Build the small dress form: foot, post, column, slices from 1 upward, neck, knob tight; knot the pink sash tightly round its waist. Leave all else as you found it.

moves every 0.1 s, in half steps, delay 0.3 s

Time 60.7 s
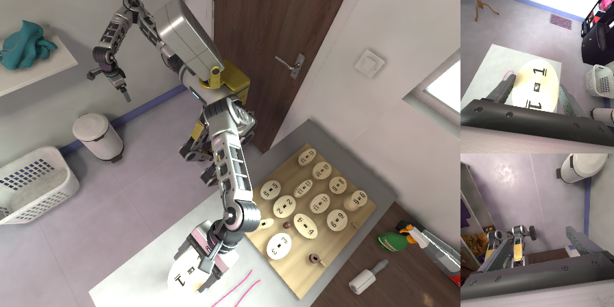C563 R384720437500600500434500575110e401659507 L487658246449571452432501573083e503627343

L500602500
L499604502
L502604501
L502602501e507514474
L500602500
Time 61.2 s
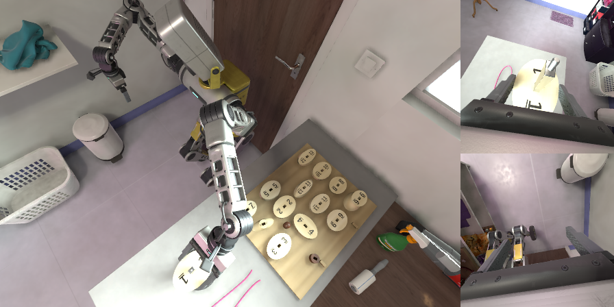C563 R384720437500600500434500575110e401660507 L486680245449571452432500573083e500629342

L499602502
L499600502
L500594500e497534462
L500572500e486536470
L500548500e487528482
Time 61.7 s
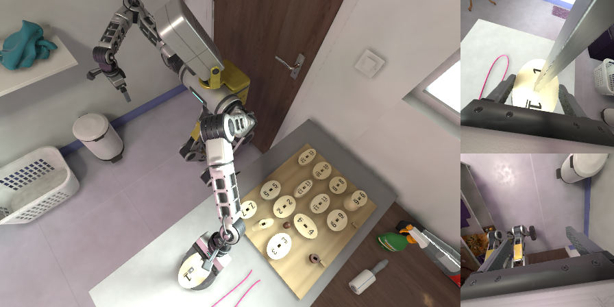C563 R384720437500600500434500575110e401659507 L486708246449571452432500573083e501634335

L500522500e494514490
L502506501
hold
L500502500
L500502500500500500516
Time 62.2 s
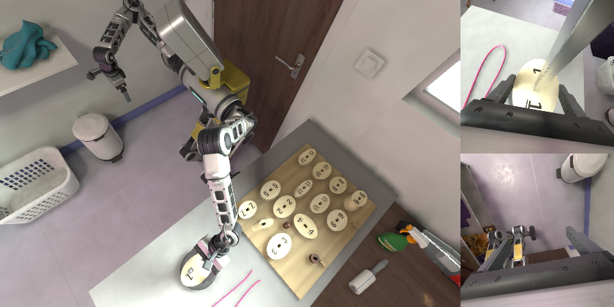C563 R384720438500600500434500575110e401659507 L486722246449571452432501573083e499641328

hold
hold
hold
L501496503
L512482511
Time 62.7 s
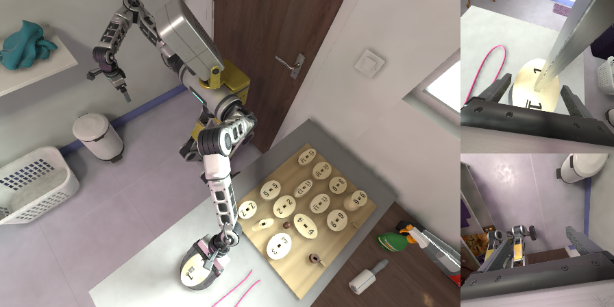C563 R384720437500600500434500575110e401659507 L486723246449571451432501573099e499641328

L527468525
L553470550
L577482569
L592496574
L596510572502502501497e555472510
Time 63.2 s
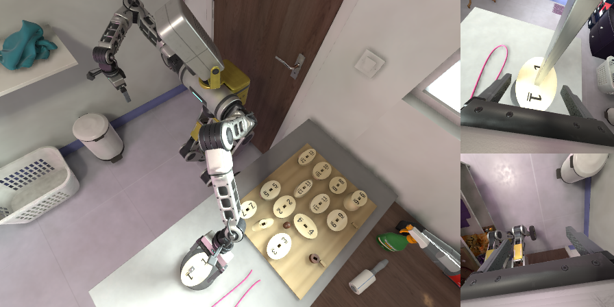C563 R384720437500600500434500575110e401659507 L491718250449571451432501573099e500638331

L599520569e563482501
L601526565e562490493
L601528565e563496487
L600530564e565502486
L600530564e549518474
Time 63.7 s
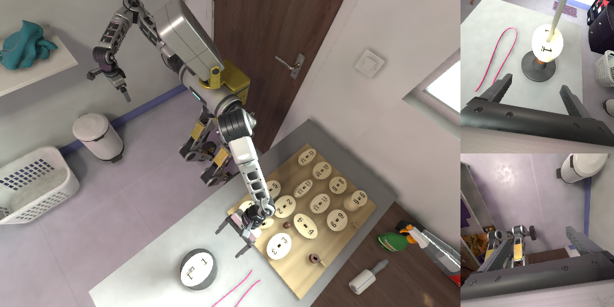C563 R384720437500600500434500575110e401660507 L519720271448571452432500573096e516629335

L600528563501502498497e544528466
L600528563
L602528564
L600528564e566544468
L598526564500502500497e563554465
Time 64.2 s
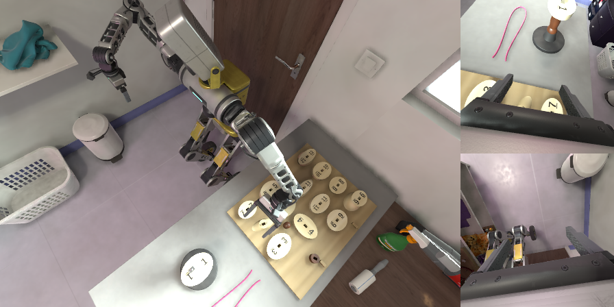C563 R384720437500600500434500575110e401659507 L543727286448571452433500574093e528631330

L599526562e574554475
L597526561
L577522551
L554516535e540542491
L528508516500500500500e518528491
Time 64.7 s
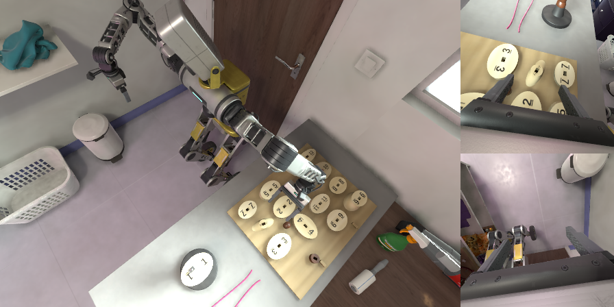C563 R384720437500600500434500575110e401659507 L573734305447571453434500575090e551645322

hold
L500500500
hold
L502504501
L514520512
L528538524
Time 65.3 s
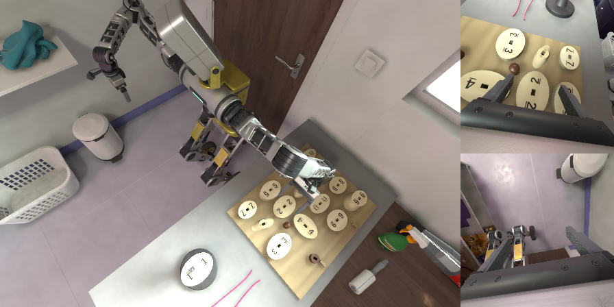C563 R384720437500600500434500575110e401659507 L580737310447571453434500575090e557651321

L534552531500502500500
L530556529e536564491
L520552517e525558490
L506544505
L490524493
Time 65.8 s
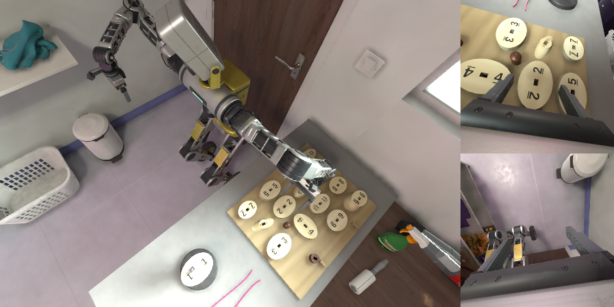C563 R384720437500600500434500575110e401659507 L586745315447571453434500575090e565662320

L481508484
L477500479
L475500478
L477498479
L480498483
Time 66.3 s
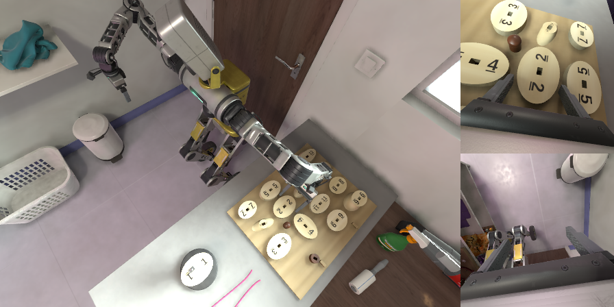C563 R384720437500600500434500575110e401659507 L585753314447571453434500575090e566664319

L488500489
hold
hold
L500500500502500501460
L500500500502500501460
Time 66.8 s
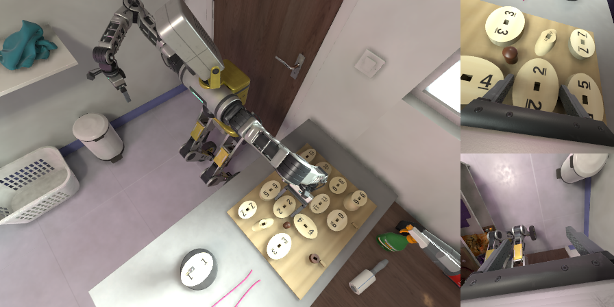C563 R384720437500600500434500575110e401659507 L580753310447571453434500575090e563661319

L500500500500500500460
L500500500498500499490
L500500500500500500490
L500500500500500500490
hold
